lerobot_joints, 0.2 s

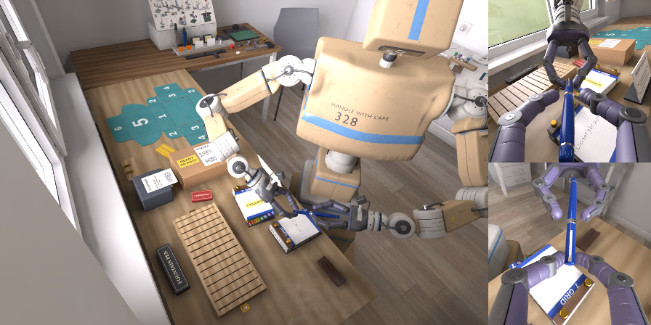R joints 34 56 -38 109 -56 16 127, 366 -161 151, 12 86 -49, 99 -7 11, 6, tips 0 -11 145, 0 11 146. L joints 52 20 -68 89 -34 14 128, 369 -97 174, -5 -97 -23, -99 8 -11, 24, tips 0 20 145, 0 -20 147. Torso joints 430. Base. Camera 926 -235 914, -68 -13 -72, -25 96 7
{"right_j1.pos": 34.0, "right_j2.pos": 55.8, "right_j3.pos": -38.0, "right_j4.pos": 108.9, "right_j5.pos": -55.7, "right_j6.pos": 16.1, "right_j7.pos": 126.8, "right_grip.pos": 5, "right_thumb_x.pos": 0.0, "right_thumb_y.pos": -11.5, "right_thumb_z.pos": 145.0, "right_index_x.pos": 0.0, "right_index_y.pos": 11.4, "right_index_z.pos": 145.6, "left_j1.pos": 51.6, "left_j2.pos": 20.4, "left_j3.pos": -68.3, "left_j4.pos": 88.7, "left_j5.pos": -34.4, "left_j6.pos": 14.5, "left_j7.pos": 127.8, "left_grip.pos": 19, "left_thumb_x.pos": 0.0, "left_thumb_y.pos": 20.3, "left_thumb_z.pos": 145.5, "left_index_x.pos": 0.0, "left_index_y.pos": -20.0, "left_index_z.pos": 146.5, "t1.pos": 429.7, "forward.pos": 0.0, "left.pos": 0.0, "turn_left.pos": 0.0}

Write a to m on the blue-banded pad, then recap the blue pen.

{"right_j1.pos": 33.9, "right_j2.pos": 55.8, "right_j3.pos": -38.0, "right_j4.pos": 108.9, "right_j5.pos": -55.7, "right_j6.pos": 16.2, "right_j7.pos": 126.8, "right_grip.pos": 0, "right_thumb_x.pos": 0.0, "right_thumb_y.pos": 14.6, "right_thumb_z.pos": 129.9, "right_index_x.pos": 0.0, "right_index_y.pos": -27.0, "right_index_z.pos": 119.8, "left_j1.pos": 52.5, "left_j2.pos": 21.9, "left_j3.pos": -66.6, "left_j4.pos": 92.6, "left_j5.pos": -35.8, "left_j6.pos": 13.0, "left_j7.pos": 130.6, "left_grip.pos": 23, "left_thumb_x.pos": 0.0, "left_thumb_y.pos": 23.2, "left_thumb_z.pos": 146.2, "left_index_x.pos": 0.0, "left_index_y.pos": -23.0, "left_index_z.pos": 146.5, "t1.pos": 429.7, "forward.pos": 0.0, "left.pos": 0.0, "turn_left.pos": 0.0}
